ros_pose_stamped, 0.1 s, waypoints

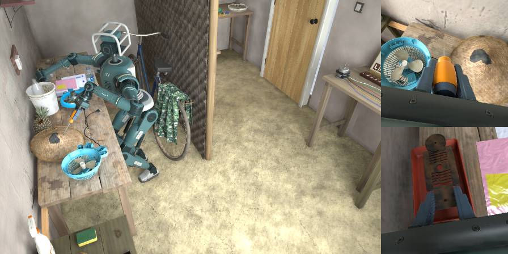R 497 -685 71, -4 -69 -73, -100 5 1, 33. L 441 334 316, 71 12 -70, 5 -99 -12, 30. Base. Camera 590 1921 1349, -41 -67 -62, -85 53 -1
right_pose: {position: {x: 0.4975, y: -0.6855, z: 0.0708}, orientation: {x: 0.642, y: -0.671, z: 0.253, w: 0.270}}
right_gripper: {position: 0.0326}
left_pose: {position: {x: 0.4413, y: 0.3337, z: 0.3156}, orientation: {x: -0.921, y: 0.001, z: -0.383, w: 0.068}}
left_gripper: {position: 0.0299}
base: {forward: 0.0000, left: 0.0000, turn_left: 0.000}

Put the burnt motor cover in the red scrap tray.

right_pose: {position: {x: 0.4978, y: -0.6848, z: 0.0398}, orientation: {x: 0.642, y: -0.670, z: 0.259, w: 0.269}}
right_gripper: {position: 0.0286}
left_pose: {position: {x: 0.4412, y: 0.3338, z: 0.3153}, orientation: {x: -0.924, y: 0.003, z: -0.376, w: 0.066}}
left_gripper: {position: 0.0000}
base: {forward: -0.0001, left: -0.0003, turn_left: 0.000}
